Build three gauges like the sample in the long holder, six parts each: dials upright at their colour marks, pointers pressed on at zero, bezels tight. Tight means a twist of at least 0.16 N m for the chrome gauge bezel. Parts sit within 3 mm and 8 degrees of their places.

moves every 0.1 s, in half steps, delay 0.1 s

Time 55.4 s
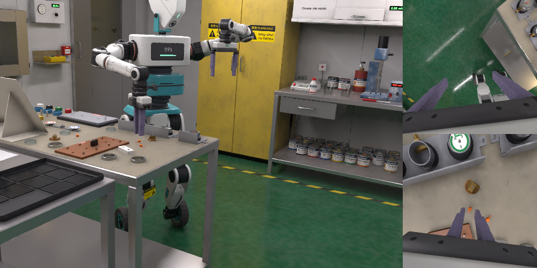C515 R437621689500600501561501420028e382542739 L533564805500600500414500448128e566507871

R500510500
hold
hold
hold
R500508500
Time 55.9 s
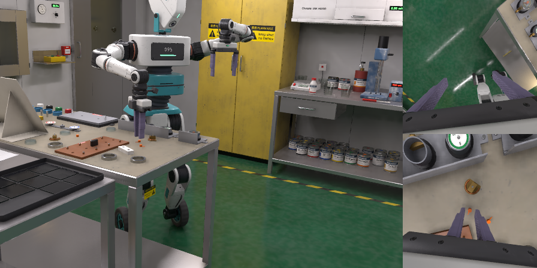C515 R437623689500600500561500420028e383543740 L533564805500600500414500448128e566507871

R500516500
R502520500
R502518500
R500512500
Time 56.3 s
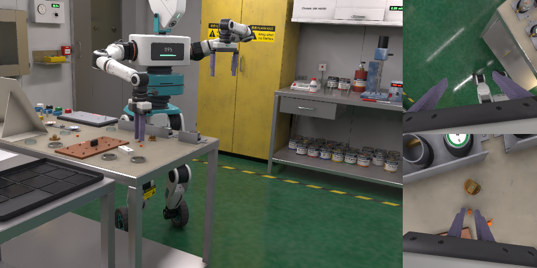C515 R437626689500600500561500420028e383544740 L533564805500600500414500448128e566507871

R500508500
R500504500
hold
R500500500500500500472
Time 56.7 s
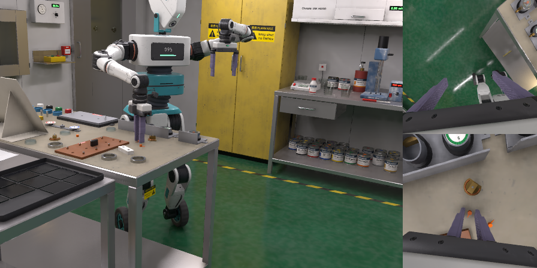C515 R437628689500600500561500420028e384545740 L533564805500600500414500448128e566507871

hold
hold
hold
hold
hold
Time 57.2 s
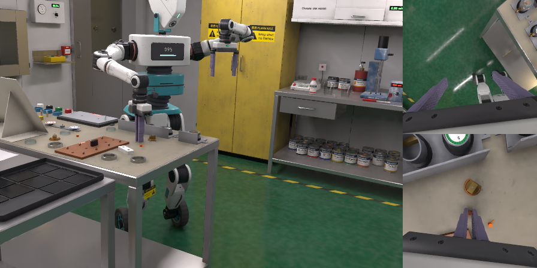C515 R437628689500600500561500420011e384545740 L533564805500600500414500448128e566507871

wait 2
R500476500
R500454500
R500440500500508500500e490466500
R500442500500516500500
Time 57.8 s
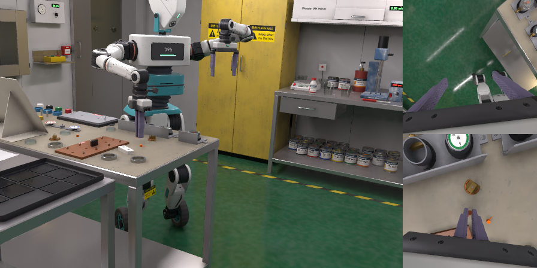C515 R437621689500600500560500420011e383543740 L533564805500600500414500448128e566507871

R500456502500526500500
R503472505500534500500
R505482507502538500500
R508484510502538498500
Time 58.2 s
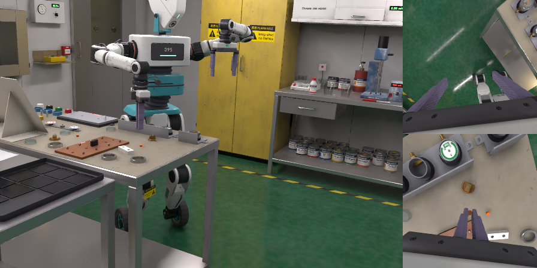C515 R437613689500600499545500411011e381538739 L533564805500600500414500448128e566507871

R510486512500536500500
R510488514500536500500
R510492514500538500500
R512492514500538500500
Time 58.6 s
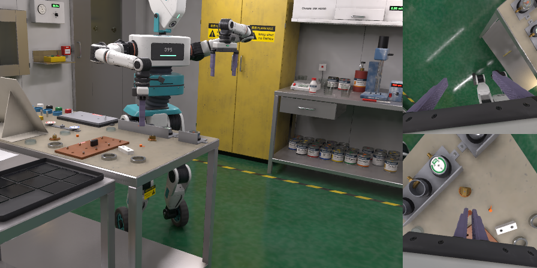C515 R439610692500600500514500401011e381537739 L533564805500600500414500448128e566507871

R511494516500538500500
R513494517500536500500
R511496516500536500500
R511496516500538498500
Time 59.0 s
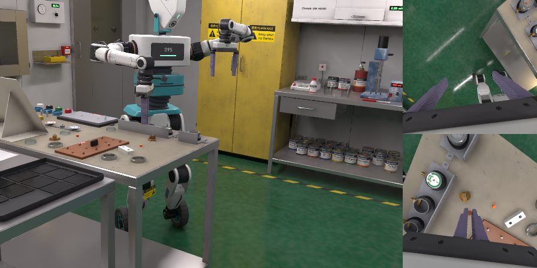C515 R441609695500600500489500401011e381536740 L533564805500600500414500448128e566507871

R511498516500538498500
R513498517502538500500
R513500517502538500500
R513500517500536500500
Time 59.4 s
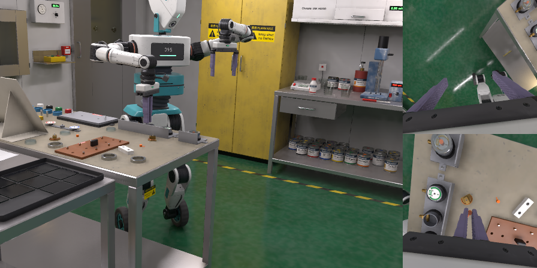C515 R445608699500600500457500410011e381536740 L532564805500600500414500448128e566507871

R511500516500536500500
R511498516500538500500
R513498517500538500500e502494500
R513500517500538500500e506492499
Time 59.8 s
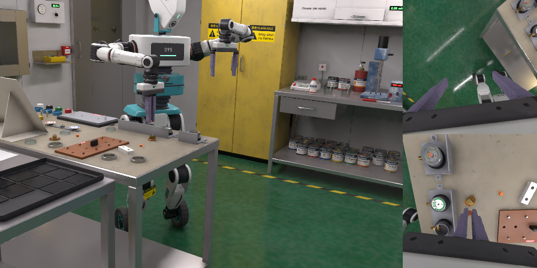C515 R447608703500600500433500425011e381535739 L533564805500600500414500448128e566507871

R511502516500536500500
R511500516500536498500
R513498517500538498500
R513500517502538500500
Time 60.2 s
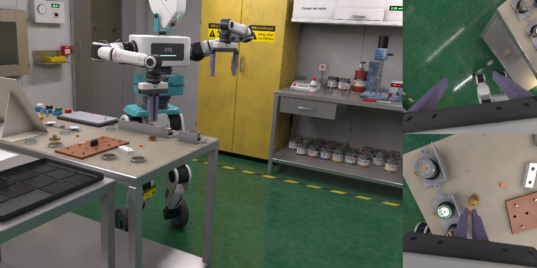C515 R450608706501600500415500447011e382534739 L533564805500600500414500448128e566507871

R513500517502538500500 L500500500
R513500517500538500500
R511500516500536500500
R511500516500536500500
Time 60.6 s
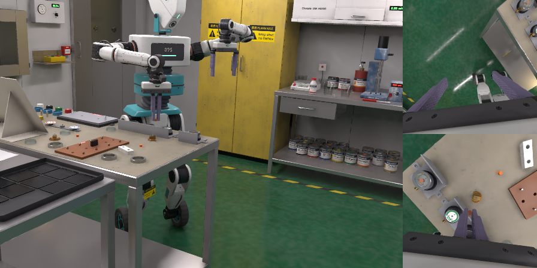C515 R453608710500600500403500474011e383534739 L532563805500600500414500448128e566507871

R513500517500538500500
R513500517500538500500
R511500516500538500500
R511502516500536500500
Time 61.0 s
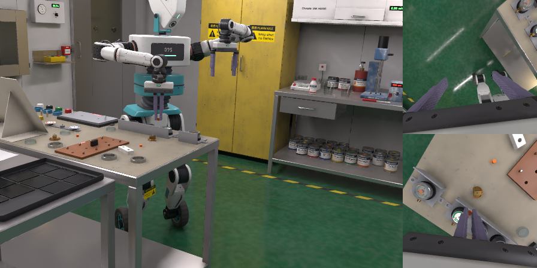C515 R455608714500600500400500502011e384534739 L533563805500600500414500448128e566507871

R513502517500536500500
R513502517502538500500
R511504516502538500500e504494501
R511504516500538500500
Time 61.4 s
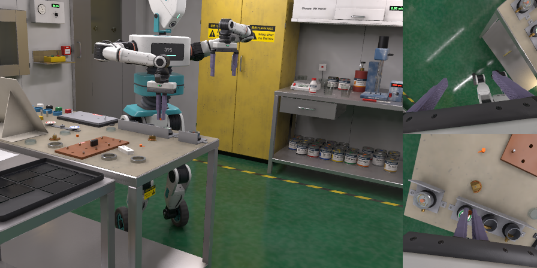C515 R458608717500600500405500531011e386534739 L533563805500600500414500448128e566507871

R511504516500536500500
R513506517500536500500
R511508516500538498500
R511508516500538498500
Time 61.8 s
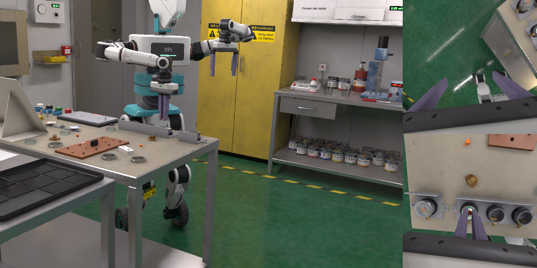C515 R461609721500600500417500556011e388534739 L533564805500600500414500448128e566507871

R510510514500538500500
R510512512502536500500
R506516509502536500500
R505518507500536500500
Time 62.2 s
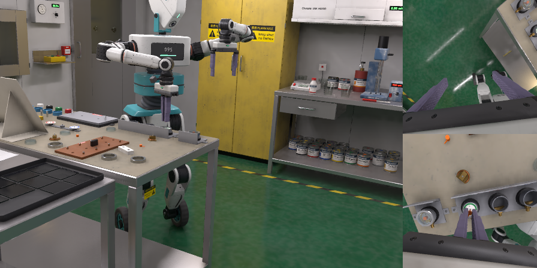C515 R462611724500600500434500575011e389535739 L533564805500600500414500448128e566507871

R504520503500526500500
R502518500500516500500
R500512500500508500500
R498506500
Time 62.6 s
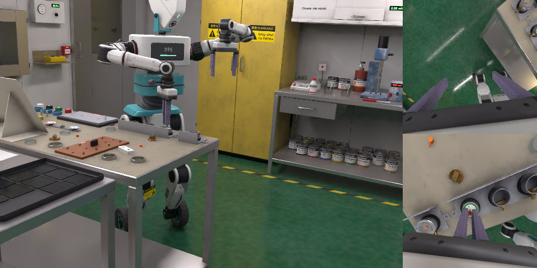C515 R463616725500600500451500587011e390537739 L533564805500600500414500448128e566507871

hold
hold
hold
R500506502
R500512502
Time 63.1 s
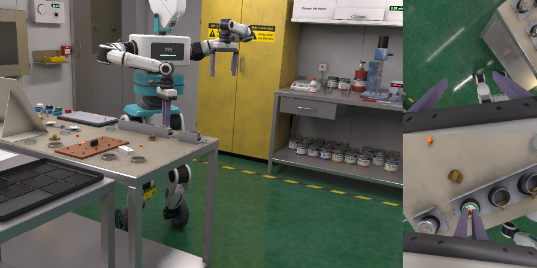C515 R463616725500600500451500587011e390537739 L533563805500600500414500448128e566507871

R500516502
R500514500
R500510500
hold
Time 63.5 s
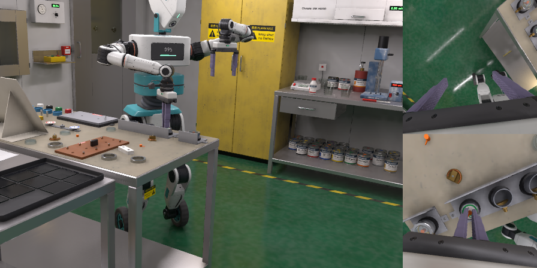C515 R463619725500600500451500587011e390538739 L533563805500600500414500448128e566507871

hold
R500506500
R500512500
R500516500
R500520500
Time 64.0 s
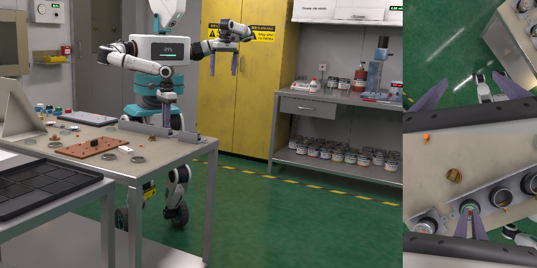C515 R463620725501600500451500587011e390539739 L532563805500600500414500448128e566507871

R500522500
hold
R500514500
R500508500
R500502500
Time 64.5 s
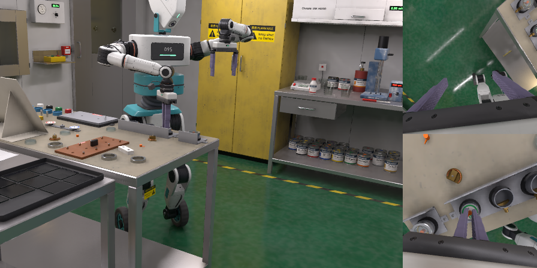C515 R463620725501600500451500587011e390539739 L532563805500600500414500448128e566507871

R500496500
R500494500
R500494500
hold
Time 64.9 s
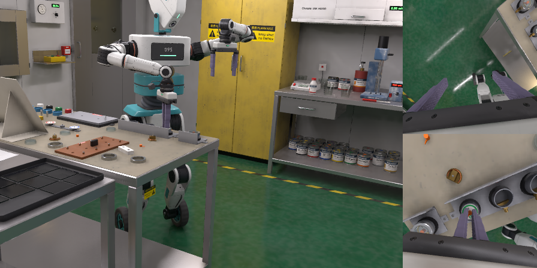C515 R463620725500600500451500587011e390539739 L533564805500600500414500448128e566507871

hold
hold
R500504500
R500506500500500500510
R500506500500500500509
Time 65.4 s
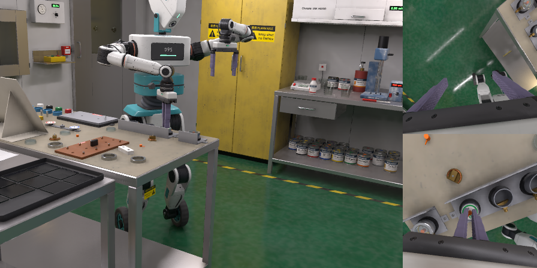C515 R463620725500600500451500587011e390539739 L533563805500600500414500448128e566507871

R500502500
hold
hold
hold
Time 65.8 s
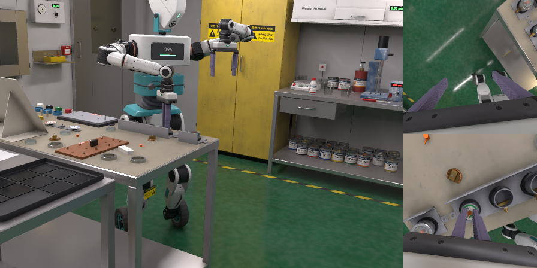C515 R463620725500600500451500587017e390539739 L532563805500600500414500448128e566507871

R500498500
R500482500500502500500
R497462495500504500500
R487450473500512500500
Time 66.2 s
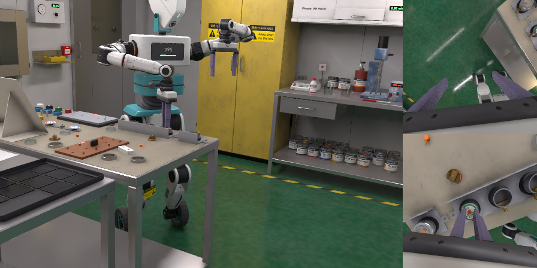C515 R463618725500600500452500588020e390538739 L533564805500600500414500448128e566507871

R473450446500520500508e484474501
R463468426500524500500e484482501
R456492417500524502500e487496502
R462522422500524502500e500510500
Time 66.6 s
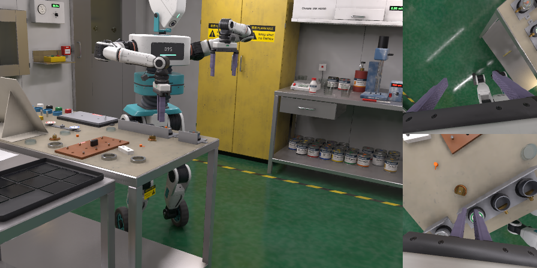C515 R456609712500600500466500594020e387534739 L532563805500600500414500448128e566507871

R467540435500522500500
R481548462500514500500
R492542486498508500500
R500526498
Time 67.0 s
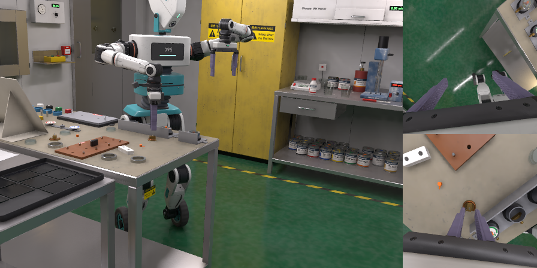C515 R451616701500600501479499598028e387537739 L532563805500600500414500448128e566507871

R500510500
R502502500
hold
hold
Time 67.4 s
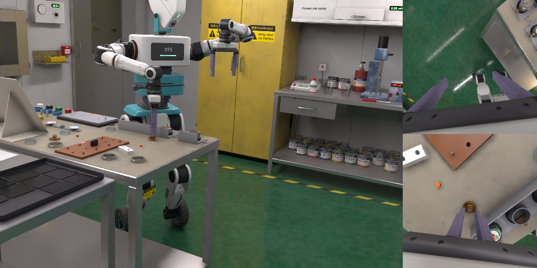C515 R451620701500600500480500598028e387539739 L532563805500600500414500448128e566507871

R500500500
R498502500
R498510500
R496520497
R498524498
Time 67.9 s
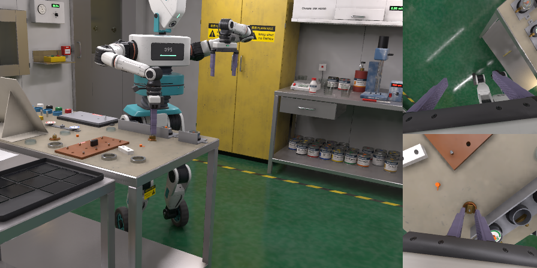C515 R451621701500600500480500598028e387539739 L532563805500600500414500448128e566507871

R500522500
R500514500
R500508500
hold
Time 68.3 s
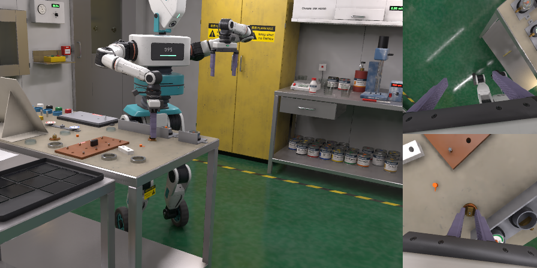C515 R450625700500600500480500598028e388541739 L533563805500600500414500448128e566507871

hold
R500500500500500500472
hold
hold
hold
